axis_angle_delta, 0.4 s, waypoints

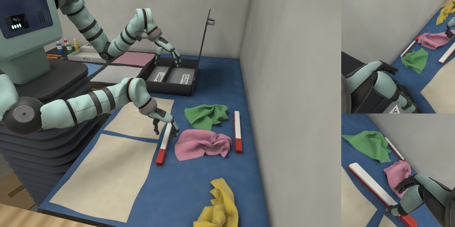R 502 2 45, 0 0 -100, 100 8 0, 44, tips 13 11 105, 18 67 105, 4 68 105. L 433 282 195, 0 0 -100, -100 0 0, 81, tips 13 10 103, 18 -89 104, 3 -90 105. Base. Camera 662 -528 527, -21 79 -58, 97 25 0

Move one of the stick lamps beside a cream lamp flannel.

right position: 0.0 0.0 -2.6; rotation: 0.65 0.30 0.70 0.7; gripper: 4.4; thumb: 0.0 0.1 0.0; index: 0.0 -0.1 0.0; middle: 0.0 0.0 0.0
left position: 0.0 0.0 0.0; rotation: 0.11 0.99 -0.04 0.1
base: 0.0 0.0 0.0
